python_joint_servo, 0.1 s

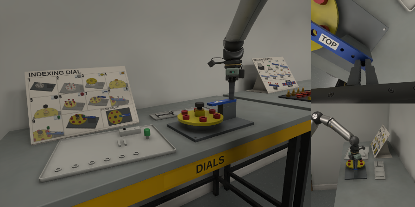R joints 61 35 -50 100 31 60 -72, -29 -509 109, 0 0 -100, -78 -63 0, 9. Torso joints 498. Camera 587 10 260, -42 -88 -22, -89 44 -6
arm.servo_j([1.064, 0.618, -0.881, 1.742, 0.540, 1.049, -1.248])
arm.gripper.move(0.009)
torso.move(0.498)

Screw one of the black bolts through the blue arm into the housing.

arm.servo_j([1.013, 0.664, -0.971, 1.737, 0.614, 1.082, -0.857])
arm.gripper.move(0.000)
